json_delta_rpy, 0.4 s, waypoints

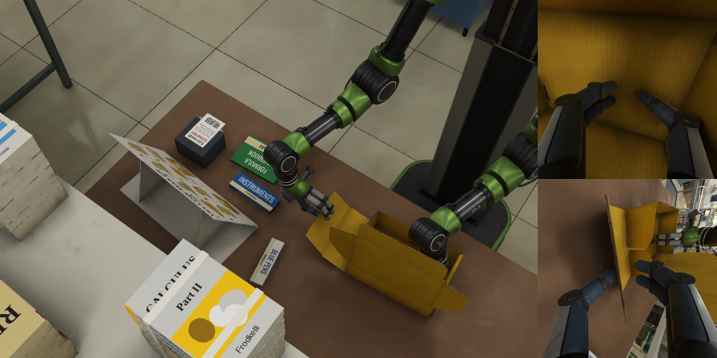R 557 -207 89, -8 82 -57, -6 56 82, 23, tips 0 -22 146, 12 19 147, -12 19 147. L 529 102 25, 3 -24 -97, -11 96 -24, 29, tips 0 24 145, 12 -22 146, -12 -23 146. Base. Camera 1323 248 1730, -40 -34 -85, -61 79 -3

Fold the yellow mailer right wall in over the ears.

{"right": {"position": {"x": -5.9, "y": 65.3, "z": 66.4}, "rotation": {"roll": 17.2, "pitch": 1.7, "yaw": 0.6}, "grip": 0.18, "thumb": {"thumb_x": 0.0, "thumb_y": 1.2, "thumb_z": -0.3}, "index": {"index_x": 0.0, "index_y": 0.3, "index_z": 0.1}, "middle": {"middle_x": 0.0, "middle_y": -0.3, "middle_z": 0.1}}, "left": {"position": {"x": -3.0, "y": 1.9, "z": -15.4}, "rotation": {"roll": -1.1, "pitch": 0.3, "yaw": -0.1}, "grip": 0.42, "thumb": {"thumb_x": 0.0, "thumb_y": 23.0, "thumb_z": 4.0}, "index": {"index_x": 0.0, "index_y": -0.7, "index_z": -0.1}, "middle": {"middle_x": 0.0, "middle_y": -0.2, "middle_z": -0.1}}, "base": {"forward": 0.0, "left": 0.1, "turn_left": 0.0}}
